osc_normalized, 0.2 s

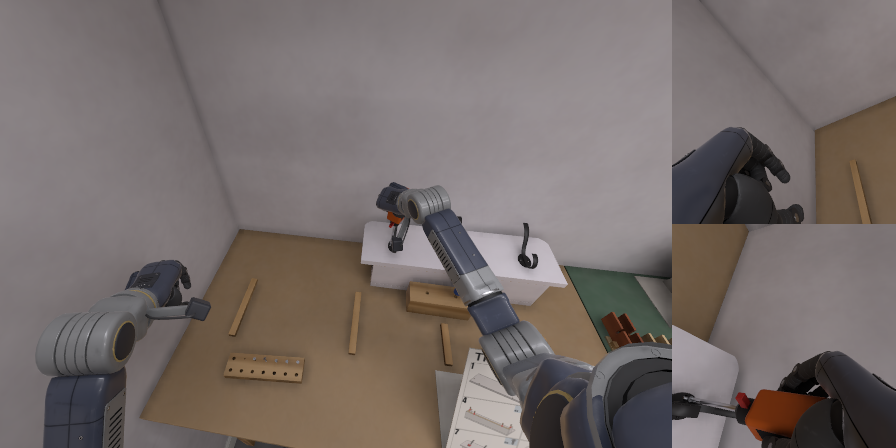R 668 -306 1152, 42 -49 -76, 75 66 -2, 36, tips 15 20 124, 22 71 125, 5 71 126, -13 69 122, -27 66 109. L 459 212 1216, 26 0 -97, -97 0 -26, 13, tips 15 -27 124, 15 -67 126, 6 -43 74, -10 -41 66, -22 -39 60. Base. Camera 114 -17 1708, 69 -14 -71, -20 -98 0

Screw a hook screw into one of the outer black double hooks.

[-0.001, -0.001, -0.008, 0.000, 0.000, 0.000, 0.56, 0.000, 0.000, 0.000, 0.000, 0.000, 0.000, 0.000, 0.000, 0.000, 0.000, 0.000, 0.000, 0.000, 0.000, 0.000, 0.000, 0.000, 0.000, 0.000, 0.000, 0.000, 0.72, 0.000, 0.000, 0.000, 0.000, 0.000, 0.000, 0.000, 0.000, 0.000, 0.000, 0.000, 0.000, 0.000, 0.000, 0.000, 0.000, 0.000, 0.000]
